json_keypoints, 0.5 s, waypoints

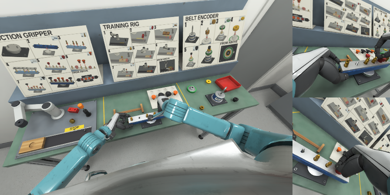R 371 -164 84, 1 1 -100, 98 -19 1, 0, tips 24 45 119, 21 55 123, 4 62 125. L 368 4 46, 0 -79 -61, -100 0 0, 17, tips 14 -26 124, 14 -70 125, 6 -45 63. Base. Head -14 54. Camera 107 -17 615, 56 -14 -81, -25 -97 0
{"right": {"points": [369.8, -164.9, 204.4, 361.2, -162.3, 84.3, 380.8, -166.1, 84.5], "thumb": [23.8, 45.2, 119.2], "index": [20.8, 54.9, 123.1], "middle": [4.0, 62.3, 124.9]}, "left": {"points": [368.0, 98.5, 119.5, 349.9, 3.7, 45.9, 386.5, 3.9, 45.7], "thumb": [14.1, -25.6, 123.9], "index": [14.4, -69.5, 125.2], "middle": [6.4, -44.8, 62.7]}, "base": [0.0, 0.0, 0.000], "head": [-0.250, 0.950]}

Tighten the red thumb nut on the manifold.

{"right": {"points": [367.8, -169.2, 203.7, 351.6, -167.5, 83.7, 383.5, -171.3, 83.7], "thumb": [22.0, 36.0, 121.0], "index": [21.3, 58.5, 123.2], "middle": [3.9, 68.8, 125.6]}, "left": {"points": [366.7, 99.0, 118.8, 356.1, 4.5, 44.9, 377.3, 4.6, 44.7], "thumb": [17.7, -60.6, 109.9], "index": [21.0, -33.1, 109.4], "middle": [6.4, -44.9, 62.7]}, "base": [-0.1, -0.1, 0.000]}
